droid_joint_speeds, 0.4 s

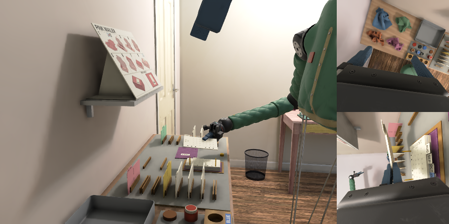R joints -25 51 -5 117 -50 29 -17, 535 -317 138, 58 80 -18, 9 -28 -96, 4. L joints 33 110 -29 104 105 -70 7, 586 762 604, 36 2 -93, 4 -100 0, 110. Torso joints 870. Base. Camera 599 1050 573, 9 -97 -21, -100 -9 -1

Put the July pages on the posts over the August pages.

[-0.05, -0.19, -0.09, -0.02, 0.03, -0.17, 0.04, 1.00, -0.01, 0.00, 0.01, 0.00, 0.00, 0.00, 0.01, 0.00, 0.000, 0.000, 0.000, 0.000]
